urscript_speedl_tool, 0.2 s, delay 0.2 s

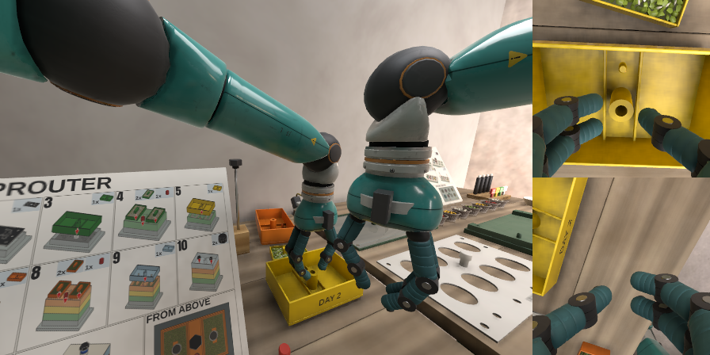R 144 181 198, 1 100 0, 72 -1 -69, 15, tips 0 -16 145, 12 16 146, -12 15 147. L 98 253 327, 0 100 0, 94 0 35, 29, tips 0 23 146, 12 -23 147, -12 -23 147. Base. Camera 313, 0 20 98, 100 0 0

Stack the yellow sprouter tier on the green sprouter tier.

speedl(in_tool([0.000, 0.000, 0.000, 0.00, 0.00, 0.00]), a=5) # right
rq_move(225) # right
set_thumb([0.000, 0.000, 0.000]) # right
set_index([0.000, 0.000, 0.000]) # right
set_middle([0.000, 0.000, 0.000]) # right
speedl(in_tool([0.000, 0.000, 0.015, 0.00, 0.00, 0.00]), a=5) # left
rq_move(226) # left
set_thumb([0.000, -0.008, 0.000]) # left
set_index([0.000, 0.014, 0.000]) # left
set_middle([0.000, 0.014, 0.000]) # left
set_base([0.000, 0.000, 0.00])
